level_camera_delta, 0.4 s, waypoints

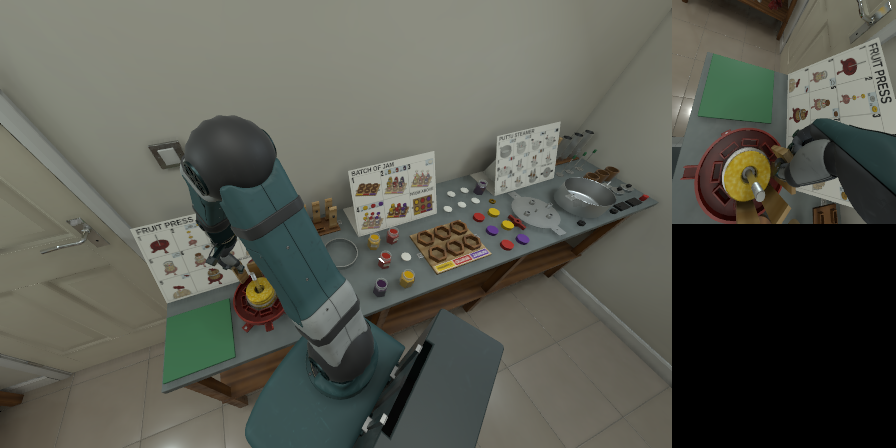R -286 680 404, 50 86 -11, -81 51 29, 0, tips 20 55 117, 23 56 77, 5 54 80. Base. Head -53 49. Camera 902, 0 75 66, 100 0 0

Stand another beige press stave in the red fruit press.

R500526499t501510493i500498500m500499500 B500500500 E500500
